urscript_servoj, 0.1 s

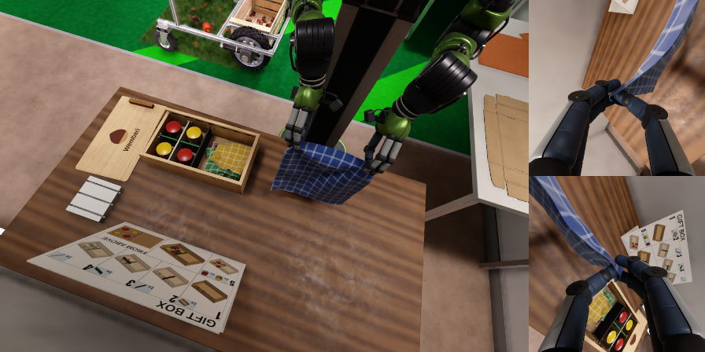R joints -15 -11 121 12 -99 30, 488 -110 290, 72 5 -69, 67 -33 67, 0, tips 0 -3 146, 12 6 148, -12 3 146. L joints -19 -9 120 11 -99 34, 488 88 291, 72 -5 -70, -67 -33 -67, 0, tips 0 2 145, 12 -3 148, -12 -5 147. Torso joints 842. Base. Camera 845 -106 813, -41 -8 -91, -34 94 7
servoj([-0.2556, -0.1836, 2.1100, 0.2149, -1.7358, 0.5211]) # right
rq_move(255) # right
set_thumb([0.000, -0.003, 0.146]) # right
set_index([0.012, 0.006, 0.148]) # right
set_middle([-0.012, 0.003, 0.146]) # right
servoj([-0.3244, -0.1644, 2.0967, 0.1998, -1.7301, 0.5922]) # left
rq_move(255) # left
set_thumb([0.000, 0.002, 0.145]) # left
set_index([0.012, -0.003, 0.148]) # left
set_middle([-0.012, -0.005, 0.147]) # left
set_torso([0.842])
set_base([0.000, 0.000, 0.0000])

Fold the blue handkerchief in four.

servoj([-0.2577, -0.2171, 2.1111, 0.2052, -1.7146, 0.5067]) # right
set_thumb([0.000, 0.021, 0.131]) # right
set_index([0.012, -0.017, 0.137]) # right
set_middle([-0.012, -0.014, 0.137]) # right
servoj([-0.3360, -0.1964, 2.0971, 0.1895, -1.7079, 0.5874]) # left
set_thumb([0.000, -0.020, 0.131]) # left
set_index([0.012, 0.017, 0.136]) # left
set_middle([-0.012, 0.014, 0.136]) # left
